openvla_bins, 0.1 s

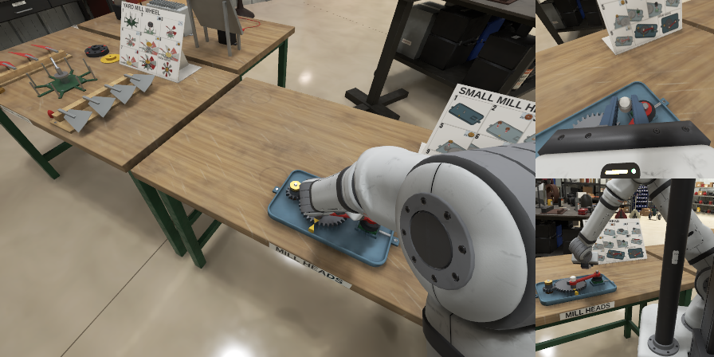R 256 49 690, 70 5 72, 53 64 -56, 23. Base. Head 65 49. Camera 669, 0 -66 -75

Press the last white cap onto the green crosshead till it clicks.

125 135 120 128 128 128 27 128 128 128 128 128
